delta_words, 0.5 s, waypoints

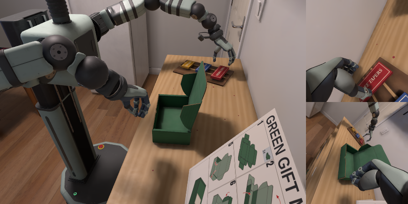R -61 369 441, 8 100 -3, 73 -4 69, 0, tips 11 36 103, 19 41 105, 4 42 105, -11 42 102. L 326 431 892, 1 100 -1, -81 1 58, 63, tips 13 -1 105, 18 -77 105, 3 -77 105, -11 -78 102. Base. Camera 1399, -2 60 80, 100 4 0

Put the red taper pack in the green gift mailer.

R right 0 tipaway 0t500503499i499500500m500499500r500500500 L down 54 away 2 ccw 1 open 1t500500500i500500500m500500500r500500500 B500500500
